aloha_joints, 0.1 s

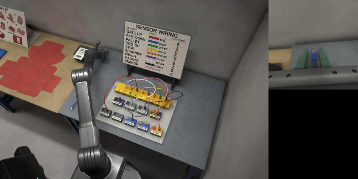R joints -30 79 41 -71 28 -91, 888 334 876, 82 -5 -57, -6 -100 0, 26. Torso joints 463. Base. Camera -119 -367 2116, 49 24 -84, 34 -94 -6
[-0.519, 1.373, 0.721, -1.243, 0.492, -1.584, 0.24, 0.463, 0.000, 0.000, 0.000]

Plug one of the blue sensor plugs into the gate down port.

[-0.517, 1.391, 0.707, -1.247, 0.490, -1.577, 0.24, 0.463, 0.000, 0.000, 0.000]
